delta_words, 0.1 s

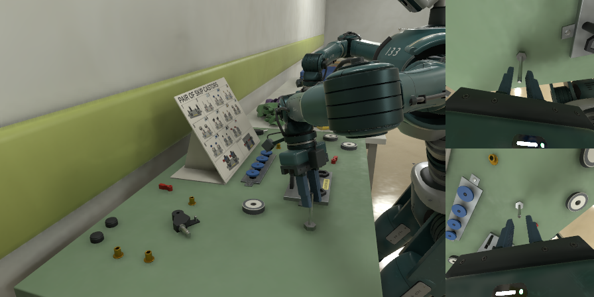R 296 319 1117, 0 100 0, 87 0 50, 26. L 185 363 659, 17 97 -20, 77 0 64, 26. Base. Camera 1290, -1 34 94, 100 4 0

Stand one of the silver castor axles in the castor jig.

R right 0 L down 5 tipaway 0 B500500500
